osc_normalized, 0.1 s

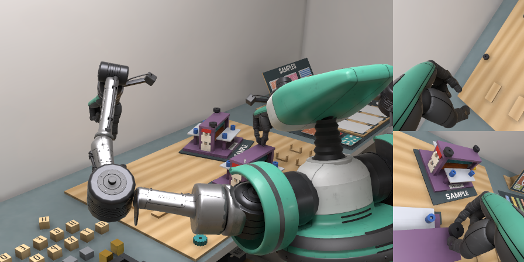R 557 -138 950, -1 0 -100, 99 -16 -1, 14, tips 15 26 124, 15 65 126, 7 45 63, -11 42 56, -22 42 51. L 572 360 1052, 0 0 -100, -100 9 0, 15, tips 15 -26 124, 15 -68 126, 7 -44 74, -10 -40 66, -22 -39 60. Base. Camera -662 769 1566, 82 -45 -37, -47 -88 2

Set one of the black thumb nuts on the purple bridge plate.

[0.004, 0.001, -0.001, 0.004, -0.001, -0.290, 0.75, 0.000, 0.000, 0.000, 0.000, 0.000, 0.000, 0.000, 0.000, 0.000, 0.000, 0.000, 0.000, 0.000, 0.000, 0.000, 0.000, 0.000, 0.000, 0.000, 0.000, 0.000, 0.68, 0.000, 0.000, 0.000, 0.000, 0.000, 0.000, 0.000, 0.000, 0.000, 0.000, 0.000, 0.000, 0.000, 0.000, 0.000, 0.000, 0.000, 0.000]
